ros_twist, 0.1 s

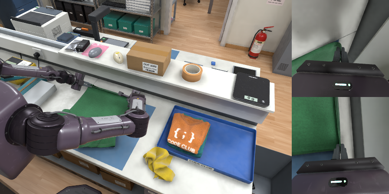R 683 -170 36, 59 43 -68, 76 -1 65, 3. L 686 158 36, 59 -43 -68, 76 0 65, 3. Base. Camera -108 -612 975, 64 28 -72, 39 -92 -1

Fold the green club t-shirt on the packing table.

right_twist: {linear: {x: 0.022, y: 0.001, z: -0.005}, angular: {x: -0.03, y: -0.04, z: 0.03}}
right_gripper: {position: 0.004}
left_twist: {linear: {x: 0.023, y: 0.000, z: -0.007}, angular: {x: 0.01, y: -0.03, z: 0.01}}
left_gripper: {position: 0.005}
cmd_vel: {linear: {x: 0.000, y: 0.000}, angular: {z: 0.00}}
